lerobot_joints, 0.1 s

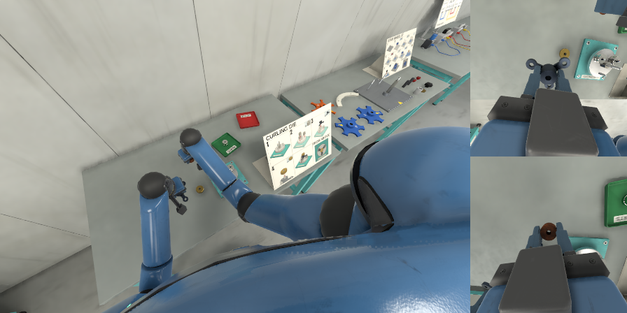R joints -22 23 90 0 -93 1, 603 -9 134, 32 12 -94, 36 -93 0, 31. L joints -21 1 127 0 -110 29, 440 77 164, 29 -11 -95, 11 -98 15, 32. Torso joints 765. Base. Camera 97 -27 820, 52 -22 -83, -39 -92 0
{"right_j1.pos": -21.7, "right_j2.pos": 23.4, "right_j3.pos": 89.9, "right_j4.pos": -0.2, "right_j5.pos": -93.1, "right_j6.pos": 0.8, "right_grip.pos": 33, "left_j1.pos": -21.2, "left_j2.pos": 1.1, "left_j3.pos": 127.4, "left_j4.pos": 0.0, "left_j5.pos": -110.4, "left_j6.pos": 29.1, "left_grip.pos": 35, "t1.pos": 765.5, "forward.pos": 0.0, "left.pos": 0.0, "turn_left.pos": 0.0}

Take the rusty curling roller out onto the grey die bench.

{"right_j1.pos": -22.2, "right_j2.pos": 24.0, "right_j3.pos": 81.5, "right_j4.pos": 0.2, "right_j5.pos": -84.8, "right_j6.pos": 0.2, "right_grip.pos": 0, "left_j1.pos": -21.3, "left_j2.pos": 1.1, "left_j3.pos": 127.6, "left_j4.pos": 0.0, "left_j5.pos": -110.5, "left_j6.pos": 29.1, "left_grip.pos": 0, "t1.pos": 765.6, "forward.pos": 0.1, "left.pos": -0.1, "turn_left.pos": 0.0}
